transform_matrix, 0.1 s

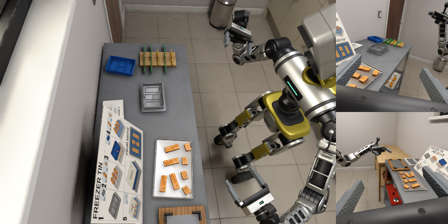R 255 -249 332, 46 89 -7, 86 -42 29, 110. L 452 261 221, 16 -99 -7, -99 -15 -8, 110. Base. Camera 827 335 1028, -21 -44 -87, -95 30 8
right matrix: -0.231 0.859 0.458 0.255 0.194 -0.421 0.886 -0.249 0.953 0.293 -0.070 0.332; gripper: 0.110
left matrix: -0.068 -0.985 0.158 0.452 -0.081 -0.152 -0.985 0.261 0.994 -0.080 -0.070 0.221; gripper: 0.110
base: 0.000 0.000 0.000

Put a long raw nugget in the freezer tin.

stay
